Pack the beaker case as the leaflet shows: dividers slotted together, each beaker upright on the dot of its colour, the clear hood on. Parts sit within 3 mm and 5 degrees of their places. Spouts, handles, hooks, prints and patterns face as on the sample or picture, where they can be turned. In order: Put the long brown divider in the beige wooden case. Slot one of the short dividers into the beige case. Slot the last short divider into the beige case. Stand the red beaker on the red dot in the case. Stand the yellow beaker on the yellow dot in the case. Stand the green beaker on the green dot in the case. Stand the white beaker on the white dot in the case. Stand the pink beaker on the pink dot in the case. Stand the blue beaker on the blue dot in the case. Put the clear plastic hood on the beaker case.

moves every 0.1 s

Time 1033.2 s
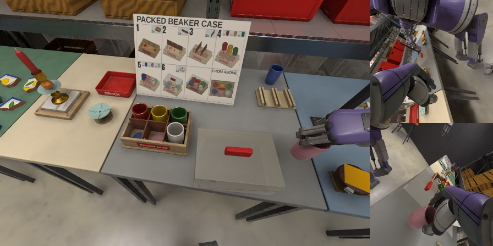C554 R575586295503594534400500508046t515515625i524577626m506576625r490542557e622521212 L400565251492592537401496489013t515467624i523440625m506439625r490460566e398511164 E490554

R455477511499483500500
R451483512500484500500i500494499r500501499
R450489512500485500500
R449492512500485501500
R448494512500486501500
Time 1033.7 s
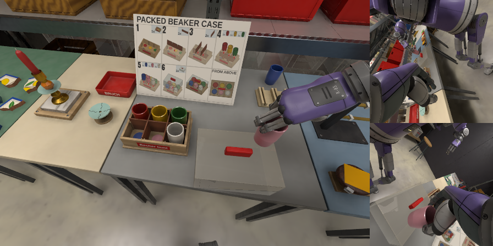C554 R548579301493594533402500478046t515515625i524577626m506576625r490543556e625527238 L400565251492593537401495489013t515467624i523440625m506439625r490460566e398511164 E490554

R449496512501487501500
R447498513501486500500
R448500513500487500500
R447500512500487501500e469517561
R449501512501488501500e465512554
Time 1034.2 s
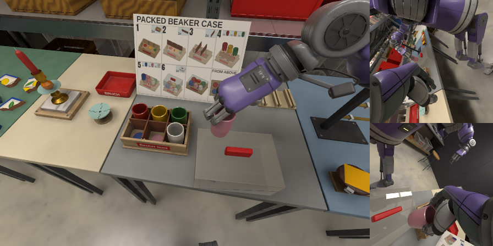C554 R519578308485594530411500455046t515515625i524577626m506576625r490543556e614538272 L400565251491593537401495489013t515467624i523440625m506439625r490460566e398511164 E490554

R447503512501488500500e459511553
R447505512500488500500
R449505512500488501500
R448506512501488501500
R449509512501488500500
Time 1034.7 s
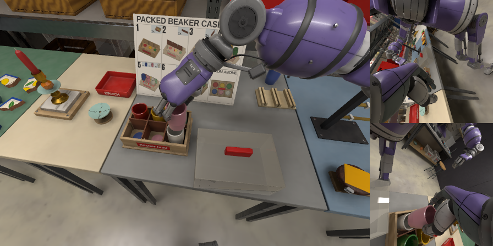C554 R490581315478594526424500435046t515515625i524577626m506576625r490543556e589545297 L400565251491593537401495489013t515467624i523440625m506439625r490460566e398511164 E490554

R454512511500489500500e454508523
R460516509500491501500e459507517
R473516506501494501500
R486515503501497501500
R495509501
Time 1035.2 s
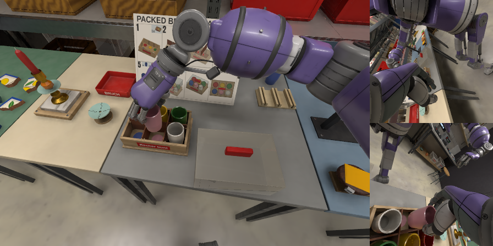C554 R475589318475594523432500427046t515515625i524577626m506577625r490543556e571549305 L400565251492593537401496489013t515467624i523440625m506439625r490460566e398511164 E490554

R499503500500499500500
hold
Rt502513498i499494499
hold
hold
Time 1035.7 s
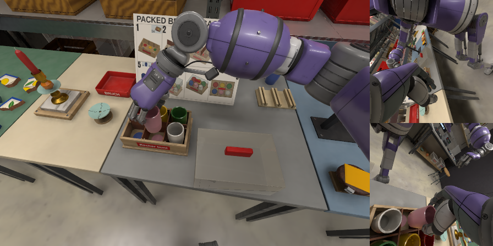C554 R475589318475594523433500426046t516516624i524577626m506576625r490543556e570550305 L400565251492593537401496489013t515467624i523440625m506439625r490460566e398511164 E490554

R500507499
R500516498
R500524499
R500528500
R500527499t499513498
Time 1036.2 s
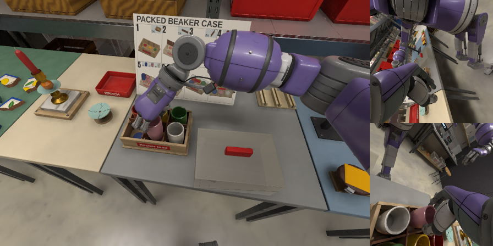C554 R475601318475594523433500426046t516516624i524577626m506576625r490543556e570555304 L400565251492593537401496489013t515467624i523440625m506439625r490460566e398511164 E490554

R500523499
R500517500
R501511500
R500505500e501499500
hold
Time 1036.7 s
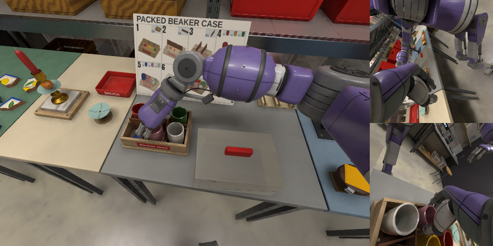C554 R475607318475594523433500426046t515516624i524577626m506577625r490543556e570558303 L400565251492593537401496489013t515467624i523440625m506439625r490460566e398511164 E490554

hold
hold
R501500500t501521496i499489498m499490497r500500501
R501501500i499490498
Rt500507499i500497499m500497499
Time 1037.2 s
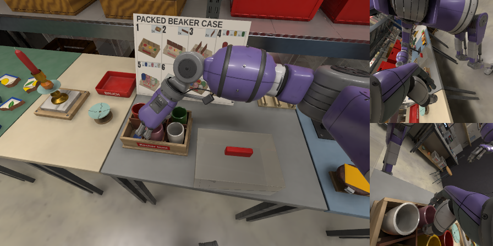C554 R475608318475594523433500426046t515516624i524577625m506576625r490543556e570558303 L400565251492593537401496489013t515467624i523440625m506439625r490460566e398511164 E490554

R500501500t500499500i500501500m501501500r500500499
Rt500498500i500502500m501502500r500500499
Rt500498500i500502500m500502500
Rt500498500i500503500m500503500
Rt500496500i500504500m500504500
Rt500497500r500499502
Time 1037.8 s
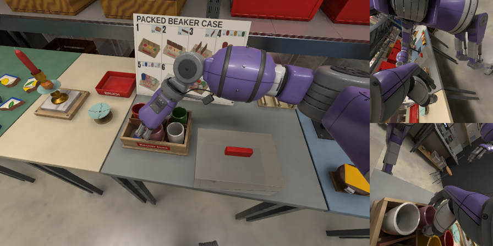C554 R475608318475594523433500426054t515512624i524581625m507581625r490543556e570558303 L400565251492593537401496489013t515467624i523440625m506439625r490460566e398511164 E490554

Rt500499500r500499505
Rr500497506
Rr500498506
R500499500r500499505
R500496500r500500504
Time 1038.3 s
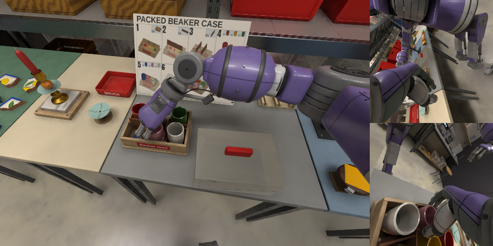C554 R475608318475594523433500426057t515511624i524583625m507582625r490540564e570558303 L400565251492593537401496489013t515467624i523440625m506439625r490460566e398511164 E490554

R500487500
R501478501500501500500t500498500i500503500m500503500
R507474505500506500500t500497500
R516474509500510500500m500503500
R526476517501514501500
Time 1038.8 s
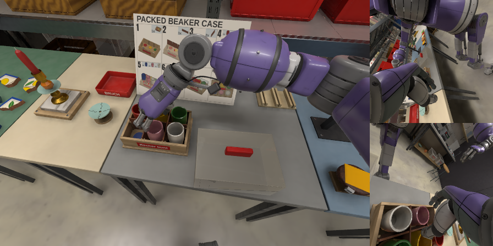C554 R478597320477594525427500432062t515508624i524585625m507585625r490540566e574553303 L400565251492593537401496489013t515467624i523440625m506439625r490460566e398511164 E490554

R535480523501518501500e533484489
R541483526500519500500
R542486526500518500500
R543488527501519500500
R544490528501519500500
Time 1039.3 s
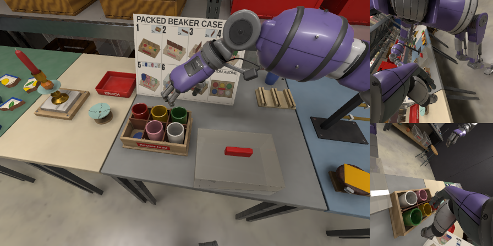C554 R500588334486593533408500461063t515508624i524585625m507586625r490540566e592547295 L400565251492593537401496489013t515467624i523440625m506439625r490460566e398511164 E490554

R546490529501519500500e526489482
R545492528501518500500e522489483
R545491529501519500500
R544493529501519500500
R545494530501519500500
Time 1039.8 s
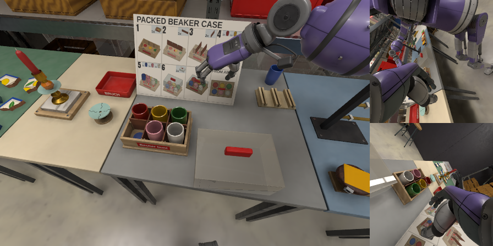C554 R525583350498593537400500495063t515508624i524585625m507586625r490540566e603543286 L400565251492592537401496489013t515467624i523440625m506439625r490460566e398511164 E490554

R546494530501519500500
R545494530501519500500
R545495530501518499500e506493494
R545496529501518499500
R545497530501519499500
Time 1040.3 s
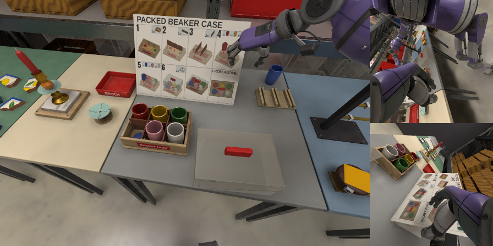C554 R551580366511592537405500530063t515508624i524585625m507586625r490540566e608540282 L400565251492592537401496489013t515467624i523440625m506439625r490460566e398511164 E490554

R544499529501519499500
R544500529501519499500
R545502530501519499500
R545504530501519499500
R543507529502519499500e492499510
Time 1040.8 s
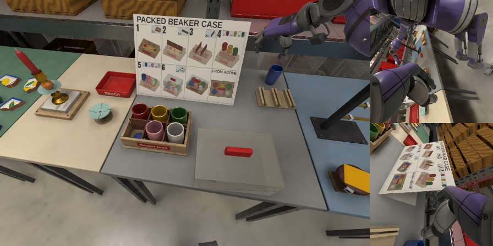C554 R576581382524592531421500562063t515508624i524585625m507586625r490540566e606540284 L400565251492592537401496489013t515467624i523440625m506439625r490460566e398511164 E490554

R542511529502519499500e489500512
R540518527501518499500e485504514
R536526525501517499500
R529535521501515498500
R519539514501512498500
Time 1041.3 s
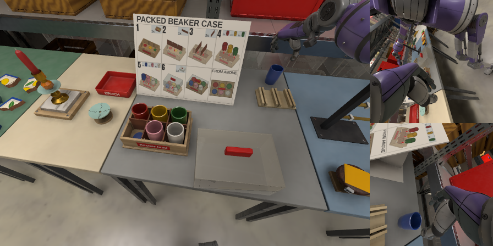C554 R597592395534591522446500584063t515508624i524585625m507586625r490540566e597543292 L400565251492592537401496489013t515467624i523440625m506439625r490460566e398511164 E490554

R510534508501508499500
R503525503
R500513501500501499500
hold
hold
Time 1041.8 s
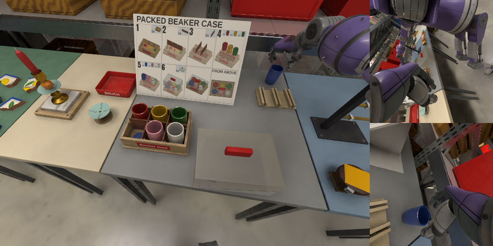C554 R600603397537591520452500588063t515508624i524585625m507586625r490540566e592548295 L400565251492592537401496489013t515467624i523440625m506439625r490460566e398511164 E490554

hold
hold
R499507501
R497513501500499501500
R497515501
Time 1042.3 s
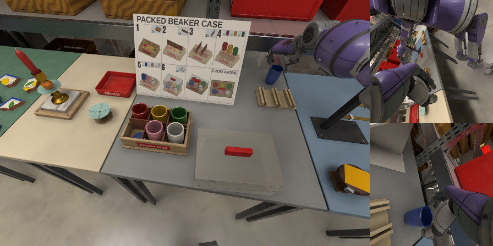C554 R599607398536591520452500587063t515508624i524585625m507586625r490540566e591549295 L400565251492593537401496489013t515467624i523440625m506439625r490460566e398511164 E490554

R499513500t500503500i500497500m500497500
R499510500t500505500i500494500m500495500
R500506500t500505500m500495500
Rt500505500i500495500m500495500
Rt500504500i500495500m500495500
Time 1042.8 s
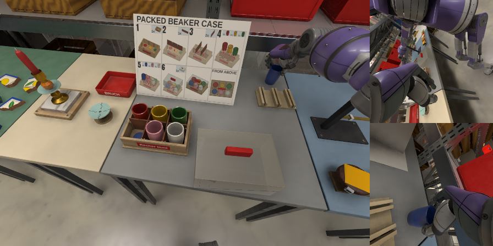C554 R599610398536591520452500587050t515514624i524579625m507579625r490540566e589551296 L400565251492593537401496489013t515467624i523440625m506439625r490460566e398511164 E490554

R500500500t500504500i500495500m500495500
Rt500499500i500495500m499500500
Rt500503500i500499500m500499500
Rt500509499i499498500m500497499r500500498
Rt501514498i499496499m500494498r500500497
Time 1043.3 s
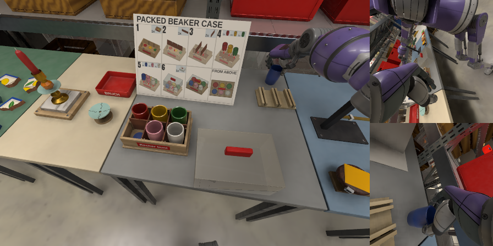C554 R599610398536591520451500587047t515515624i524576625m506578625r490540565e589551296 L400565251492593537401496489013t515467624i523440625m506439625r490460566e398511164 E490554

Rr500500497
Rt501513498i499493499m500493499r500500497
Rr500500497
R500498500r500500497
R499489499r500500497
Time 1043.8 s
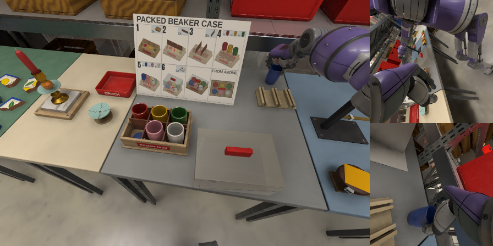C554 R599610398536591520452500587046t515516624i524576625m506577625r490540560e589551296 L400565251492593537401496489013t515467624i523440625m506439625r490460566e398511164 E490554

R497478498
R490469490501498500500r500501498
R479464481500497500500e530480481
R470467473500496500500
R462474470500495500500r500501499
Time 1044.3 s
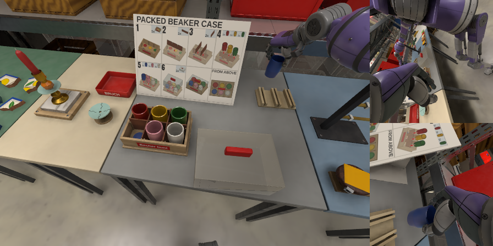C554 R588594389536591523447499585046t515516624i524576625m506577625r490541557e601543288 L400565251492592537401496489013t515467624i523440625m506439625r490460566e398511164 E490554

R458481469499495500500
R456484469499495500500
R454487469500494501500r500501499
R453490470500494501500
R453492472499495500500e500496501
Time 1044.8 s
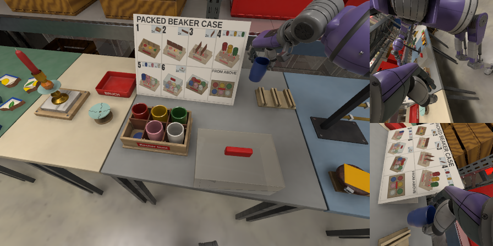C554 R564586373533591526439499579046t515516624i524576625m506577625r490543556e608541282 L400565251492593537401496489013t515467624i523440625m506439625r490460566e398511164 E490554

R452492473499495500500
R452493473499494500500
R452494474499494500500
R451495474500494500500
R452496475500495501500
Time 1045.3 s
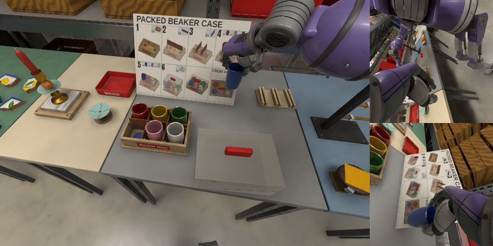C554 R538583358531591529431500572046t515516624i524576625m506577625r490543556e604541286 L400565251492593537401496489013t515467624i523440625m506439625r490460566e398511164 E490554

R451496475499495501500e482500517
R452497476499495500500e479500519
R452497477500494500500e476501520
R450499476500494500500e472504521
R451498477500494500500e468503521
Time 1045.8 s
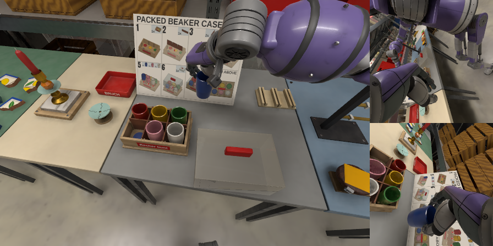C554 R510582345527591532424500565046t515516624i524576625m506577625r490543556e591542296 L400565251492593537401495489013t515467624i523440625m506439625r490460566e398511164 E490554

R450499476499494500500e464503521
R451499477500494500500e462503519
R450500477500494500500e459503518
R450501477500494500500e457504515
R451503477500494500500e456504512
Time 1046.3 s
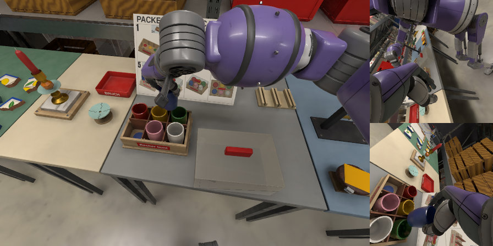C554 R483582333523591535417500556046t515516624i524576625m506577625r490543556e570544307 L400565251491592537401495488013t515467624i523440625m506439625r490460566e398511164 E490554

R450505477500493500500e455505509
R452507477500492500500t499512498i500493499e456505506
R455510478500492501500e460506503
R461513480500492501500
R473515486500493500500
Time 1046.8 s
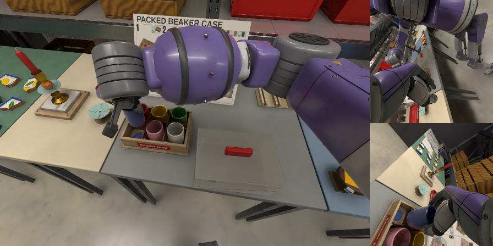C554 R461587322519591537411500545046t514515624i524576625m506577625r490543556e547547309 L400565251492593537401495489013t515467624i523440625m506439625r490460566e398511164 E490554

R486514493500495500500
R495509497500497501500t501513498i499494499
hold
hold
hold
hold
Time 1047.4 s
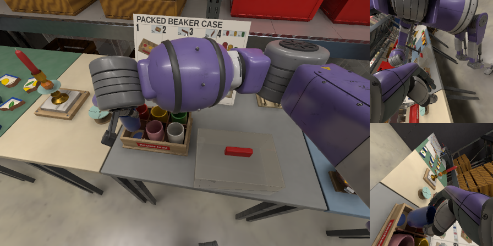C554 R457591320517591538409500540046t514516624i524576625m506577625r490543556e545550309 L400565251492593537401496489013t515467624i523440625m506439625r490460566e398511164 E490554

R501508500t502513499
R501516501501500501500
R501523501
R500526500
R500527500e502512496
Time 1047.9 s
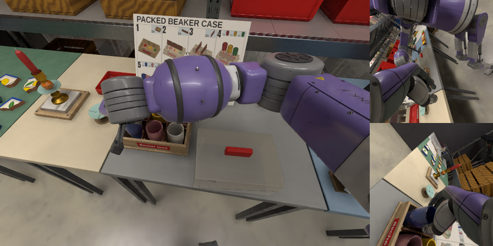C554 R457600320516591539409499541046t516515625i524576625m506577625r490543556e546555307 L400565251492593537401496489013t515467624i523440625m506439625r490460566e398511164 E490554

R500523500e501510497
R500517500e501508498
R500511500e501506498
R500505500e501502499
R500501499
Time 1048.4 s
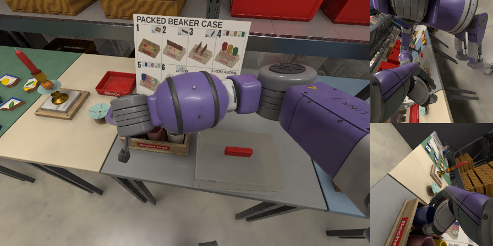C554 R457608320516591539409499540046t516515625i524576625m506577625r490543556e546559306 L400565251492592537401496488013t515467624i523440625m506439625r490460566e398511164 E490554

hold
hold
R499500500t501516497i499492499m499492498 L505499504498500499500t500504500i500496500m500497500
R499502500 L511500510496500498500t500509500i500491500m500491500
Rt500505500i500497500m500497500 L519508518493499497500t500509500i500491500
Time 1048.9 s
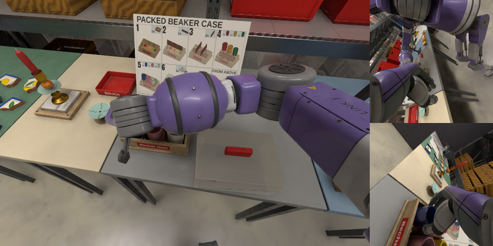C554 R457608320516591539409499540046t515516624i524576625m506577625r490543556e546559306 L402565253493594534401497489021t515471624i523435625m506435625r490460566e396511166 E490554

Rt500499500i500501500m501501500 L526516524491498495500
R500501501t501498500i500502500m501502500 L532520528490497494500
R500498501t501498500i500502500m500502500 L536522530489496494500
R501488500t501498500i500502500m500502500 L539522529489494493500
R501478500499500501500t500496500i500504500m500504500 L540522529489493493500
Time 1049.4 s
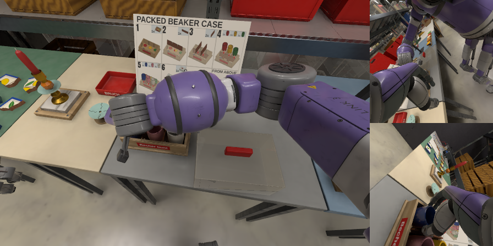C554 R457606320516591539409499540051t515513624i524578625m506580626r490543556e546558306 L420576266502599514402504482032t515476624i523430625m506430625r490460566e381516188 E490554

R502473502497500501500t500497500i500504500 L539520528489492493500
R505469504494501502500t500499500r500498505 L541519527490491493500
R514465510488502504500r500499505e521480505 L543517526490490493500
R524464516484502505500r500499505e532479503 L543514524491489494500
R531463520483502506500r500499505e538481500 L545512523491487494500
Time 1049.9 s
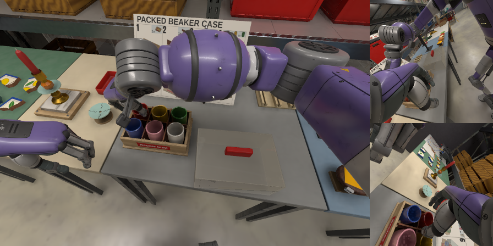C554 R463589324511597523409501542057t515511624i524582625m507583626r490541561e554549309 L443586280513599496407511464032t515477624i523430625m506430625r490460566e374539214 E490554

R536463523483502506500r500499505 L548511522491486494500
R537466524484502506500 L548509519492485494500
R538467524484502506500 L548507517493484494500
R539469524484501506500 L548505514494484495500e516525536
R540469525484501506500 L550503513494483496500
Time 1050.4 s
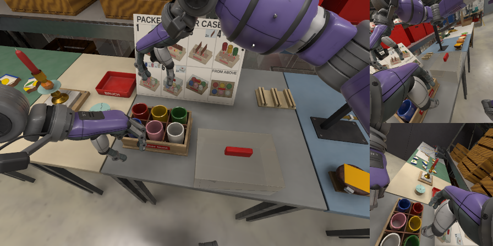C554 R481572334501600496411503545057t515511624i524582625m507583626r490540566e573542306 L467591289525596486421512441032t515477624i523430625m506430625r490460566e381558236 E490554

R538473524485501505500 L551502511494483496500
R534478521487501505500 L550501508495483497500
R526486516489501504500 L550500506496482498500
R518493511492501503500 L551499506496481498500
R508498505 L550498504496482498500
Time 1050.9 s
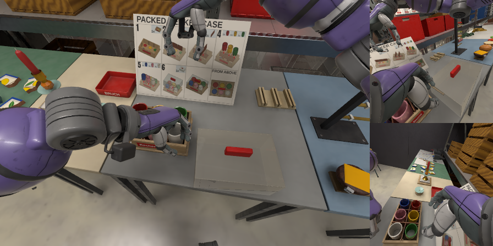C554 R498560344491595471411505545057t515511624i524582625m507583626r490540566e577540304 L498591295535593487447508416032t515477624i523430625m506430625r490460566e400573257 E490554

R503500501 L552498502496482498500
L552499501496482499500
L550500500496482499500e563514525
L546502499497483499500e559510518
L539504498497485499500e552509510
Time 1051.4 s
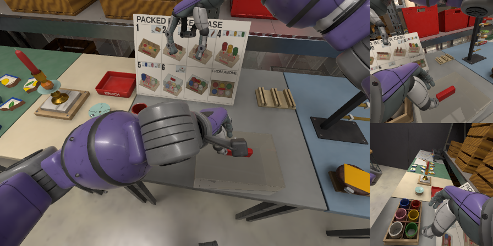C554 R499560345491595470411506545057t515511624i524582625m507583626r490540566e578540304 L526591295541591493478502402032t515477624i523430625m506430625r490460566e433583272 E490554

L527507498498489499500e535508502
L515507499499493499500
L506505499
L501502500500499499500
L500500500
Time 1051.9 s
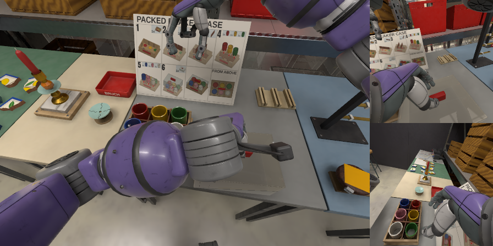C554 R499560345491595470411506545057t515511624i524582625m507583626r490540566e578540304 L534593295543590496490500400032t515477624i523430625m506430625r490460566e443586272 E490554

L500500500500500500500
hold
hold
L500507500
L500514499
L500517499
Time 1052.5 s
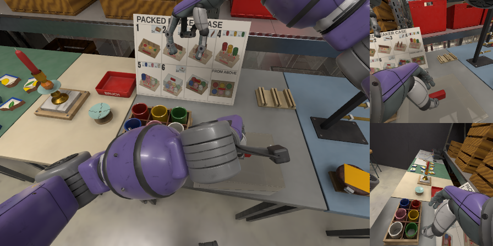C554 R499560345491595470411506545057t515511624i524582625m507583626r490540566e578540304 L534596295543590496490500400032t515477624i523430625m506430625r490460566e443587271 E490554

L501516500t500497500i500501500m500503500
L500511500t500495500i500503500m500505500
L500506500m500505500
Lt500496500i500504500m500505500
Lt500496500i500503500m500505500
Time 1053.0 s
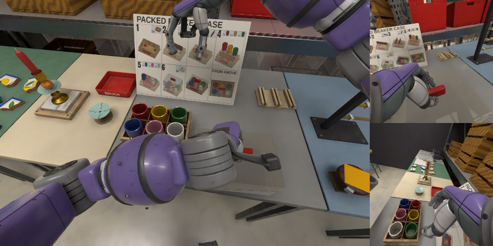C554 R499560345491595470411506545057t515511624i524582625m507583626r490540566e578540304 L534601295543590496490500400022t515472624i523433625m506435625r490460566e441589268 E490554

Lt500496500i500504500m500505500
Lt500496500i500504500m500505500
Lt500496500m500500499
Lt500501500i500504500
hold
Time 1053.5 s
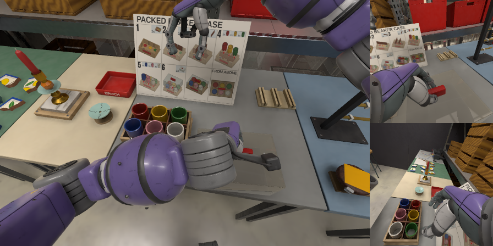C554 R499560345491595470411506545057t515511624i524582625m507583626r490540566e578540304 L534601295543590496490500400015t515468625i523438625m506438625r490460566e441589268 E490554

Lt500499500i500499500
Lt501491498i500502499m500504499r500500499
Lt502483495i499506498m500507498r500500497
Lt502480493i499509497m500509497
Lr500500497
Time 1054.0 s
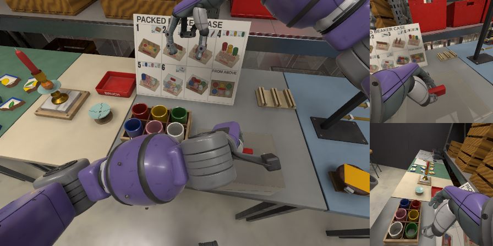C554 R499560345491595470411506545057t515511624i524582625m507583626r490540566e578540304 L534601295543590496490500400011t515465624i524439625m506439625r490460563e441589268 E490554

L500498500m500509496r500500497
L500489500
L499477501m499509496r500500497e505490511
L495463503e505483517
L489453506500501500500r500499497e502477521
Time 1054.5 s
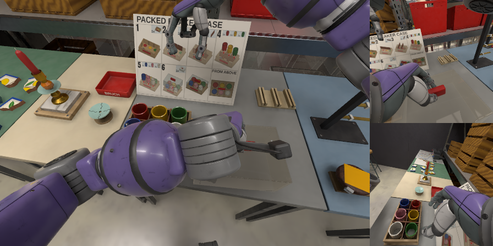C554 R499560345491595470411506545057t515511624i524582625m507583626r490540566e578540304 L533590295543590496490500401011t515465624i524439625m506440625r490460559e443586272 E490554

L478454512e485467525
L469460517500501500500e465456524
L459470522500501500500r500499499e452459513
L455480524500501500500e451476497
L452489525500501500500e453489486
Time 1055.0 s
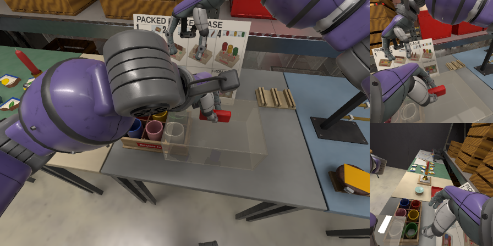C554 R499560345491595470411506545057t515511624i524582625m507583626r490540566e578540304 L513574306543590495488500401011t515465624i524439625m506439625r490458557e425568280 E490554

L453494525500501500500r500499499e456493481
R500500500 L451499526e458495478
L450500527500501500500e462495476
L453502526e468495476
L453504525e472494477
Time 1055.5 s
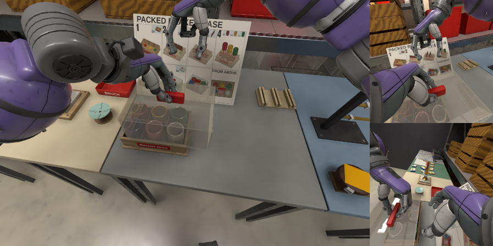C554 R499560345491595470411505545057t515511624i524582625m507583626r490540566e578540304 L487574320543590494486500401011t515465624i524440625m506439625r490457556e404565268 E490554

L460505521e479496481
L468507517e485498485
L481513510
L492519504
L498521501
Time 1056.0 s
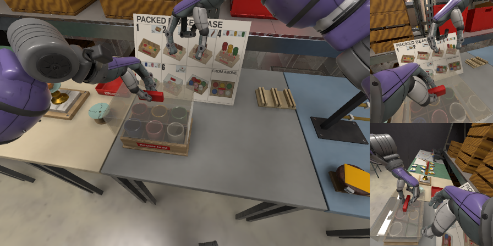C554 R499560345491595470411506545057t515511624i524582625m507583626r490540566e578540304 L475581326543590494486500401011t515465624i524439625m506439625r490457556e397565260 E490554

L500519500
L501511499
hold
hold
L500499500
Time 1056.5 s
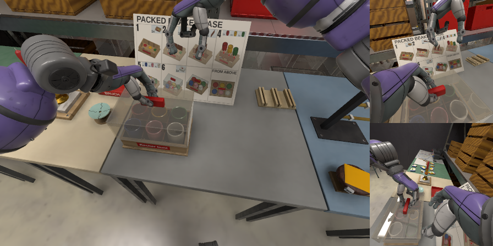C554 R499560345491595470411506545057t515511624i524582625m507583626r490540566e578540304 L475585326543590494486500401011t515465624i524439625m506439625r490457556e397568258 E490554

hold
hold
hold
L500499500501500500500
L500500500502500500500
